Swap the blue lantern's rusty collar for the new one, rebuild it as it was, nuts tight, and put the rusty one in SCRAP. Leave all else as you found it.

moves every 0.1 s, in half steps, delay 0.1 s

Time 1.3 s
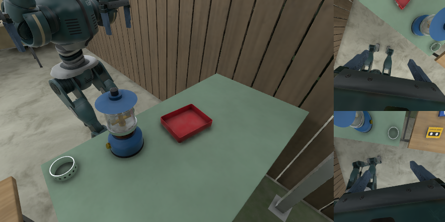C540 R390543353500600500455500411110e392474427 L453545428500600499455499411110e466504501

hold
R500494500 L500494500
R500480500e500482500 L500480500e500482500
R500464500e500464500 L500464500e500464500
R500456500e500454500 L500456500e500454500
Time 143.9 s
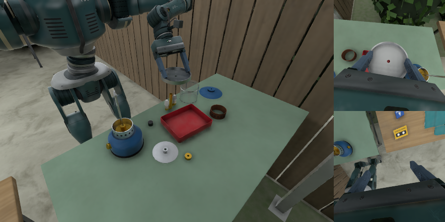C540 R363533307500600500425500434110e393463374 L508571384532574441412500453088e522527486

L379460439500530500500
L379468439500528500500e500470390
L379474439498528501500e488472384
L379482439498524501500e477474380
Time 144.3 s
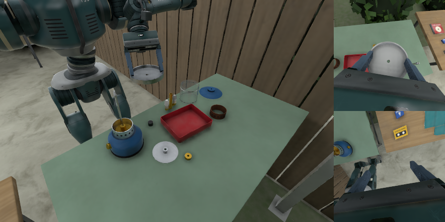C540 R363532307500600500425500434110e393463374 L482563371518574435404500473088e523521465

L384498442500520500500
L409520456500516500500
L441536472498512501500
L474536489
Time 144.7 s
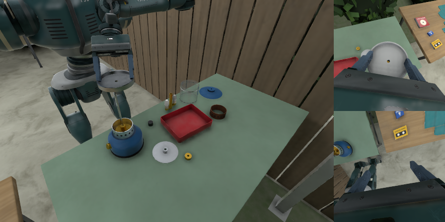C540 R363533307500600500425500434110e393463374 L461565360510574434401500486088e517518441

L493526498
L500510500
hold
hold
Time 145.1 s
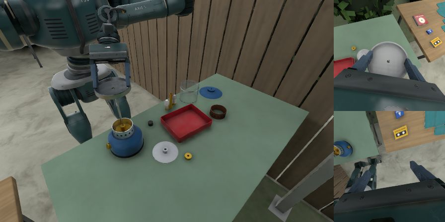C540 R363532307500600500425500434110e393463374 L458569359508574433401500488088e516522437

L501500502
L501504502
L502506499503500500500
L502508499
L500510500
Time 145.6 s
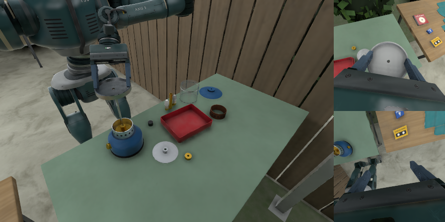C540 R363533307500600500425500434110e393463374 L459570359508574433401500488088e516522437

L500510500
L500510500
L500510500
L498510501
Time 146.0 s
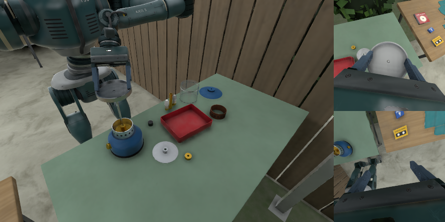C540 R363532307500600500425500434110e393463374 L459572359508575434401500488088e516524437

L498506501
hold
hold
L500516500
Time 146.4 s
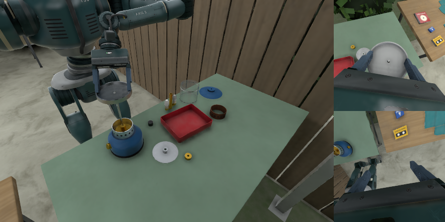C540 R363533307500600500425500434110e393463374 L459573359508575434401500488088e516525437

L500538500e500520497
Re500498500 L500566500e500536497
L500584500e500552497
L500594500e498560497
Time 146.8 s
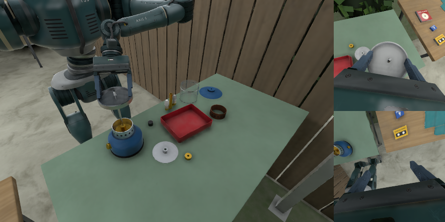C540 R363533307500600500425500434110e393463374 L459579359508574434401500488088e516529436

L500598503e493564498
L500590500e493560500
L498580501e494550502
L501556502
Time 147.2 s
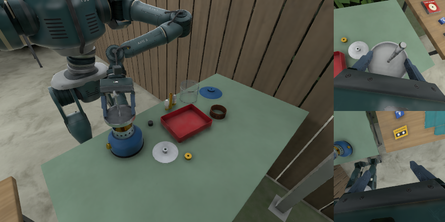C540 R363532307500600500425500434110e393463374 L459601359508575434401500488088e515542435

L501534502
L500514500
hold
hold
